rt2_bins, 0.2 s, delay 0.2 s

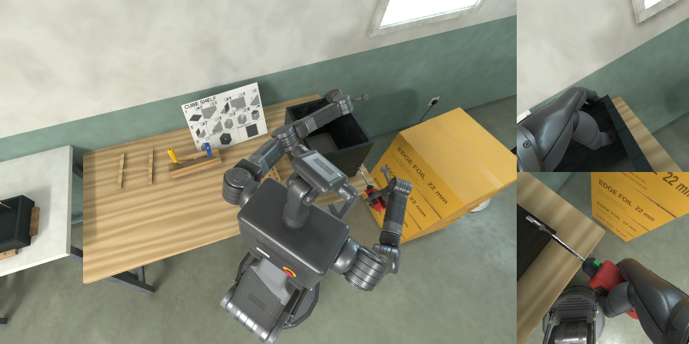R 468 -179 810, -46 48 -74, 66 -36 -65, 0, tips 19 38 119, 20 51 121, 6 31 98, -10 35 107, -24 47 99. L 755 190 1024, 35 4 -94, -64 -72 -27, 48, tips 15 -16 124, 21 -79 125, 4 -78 126, -12 -78 122, -27 -80 109. Base. Camera -278 -88 2033, 41 31 -86, 58 -81 -2

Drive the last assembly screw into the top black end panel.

0 129 129 128 128 128 128 255 128 128 128 128 128 128 128 128 128 128 128 128 128 128 128 128 128 128 128 128 128 167 128 128 128 128 128 128 128 128 128 128 128 128 128 128 128 128 128 128
